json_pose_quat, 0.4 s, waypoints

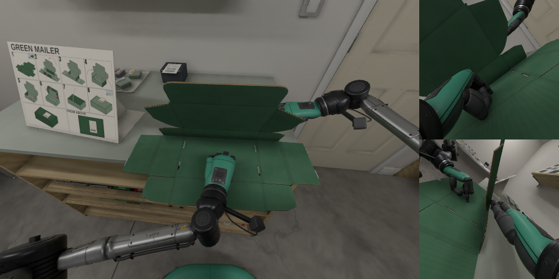R 524 -224 914, 4 34 -94, 11 93 34, 26, tips 53 105 73, 27 143 96, 4 150 107, -17 145 97, -40 123 85. L 431 -56 867, 68 -16 -72, -70 17 -70, 0, tips 21 -45 80, 16 -56 127, 6 -44 74, -10 -41 66, -22 -39 60. Base. Head 0 39. Camera 139 1 1290, 69 1 -73, 1 -100 0
{"right": {"position": [0.524, -0.224, 0.914], "rotation": [0.008, 0.058, 0.983, 0.172], "gripper": 0.026, "thumb": [0.053, 0.105, 0.073], "index": [0.027, 0.143, 0.096], "middle": [0.004, 0.150, 0.107], "ring": [-0.017, 0.145, 0.097], "little": [-0.040, 0.123, 0.085]}, "left": {"position": [0.431, -0.056, 0.867], "rotation": [0.233, -0.573, 0.728, -0.296], "gripper": 0.000, "thumb": [0.021, -0.045, 0.080], "index": [0.016, -0.056, 0.127], "middle": [0.006, -0.044, 0.074], "ring": [-0.010, -0.041, 0.066], "little": [-0.022, -0.039, 0.060]}, "base": [0.000, 0.000, 0.000], "head": [0.008, 0.686]}

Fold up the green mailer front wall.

{"right": {"position": [0.478, -0.218, 0.888], "rotation": [-0.006, -0.005, 0.990, 0.141], "gripper": 0.027, "thumb": [0.059, 0.103, 0.073], "middle": [0.004, 0.153, 0.102], "ring": [-0.018, 0.145, 0.097], "little": [-0.039, 0.123, 0.085]}, "left": {"position": [0.433, -0.055, 0.849], "rotation": [0.231, -0.570, 0.734, -0.288], "thumb": [0.020, -0.043, 0.081], "index": [0.019, -0.037, 0.120], "little": [-0.022, -0.039, 0.059]}}
